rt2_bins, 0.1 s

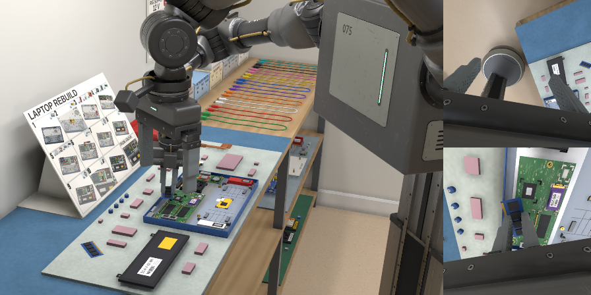R 391 -430 68, 4 -4 -100, -96 26 -5, 15. L 531 123 371, 0 1 -100, 34 -94 -1, 110. Base. Camera 742 982 766, -31 -88 -37, -95 31 4

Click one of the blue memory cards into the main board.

0 129 134 124 130 130 112 255 128 128 128 128 128 128 0 128 128 128
